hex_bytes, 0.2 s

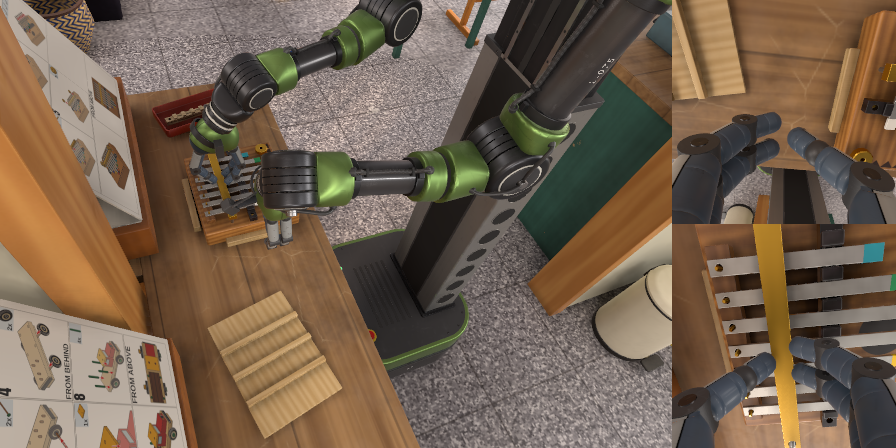R -157 725 625, 0 100 1, 93 0 38, 10, tips 0 -15 144, 12 12 146, -12 13 146. L -34 680 461, 0 100 0, -37 0 93, 5, tips 0 11 146, 12 -11 147, -12 -10 147. Base. Camera 808, 10 81 58, 99 -12 0

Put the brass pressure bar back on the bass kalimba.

801800834800800800FFF800800800800800800800800800800800800800800800F60800800800800800800800800800800800800
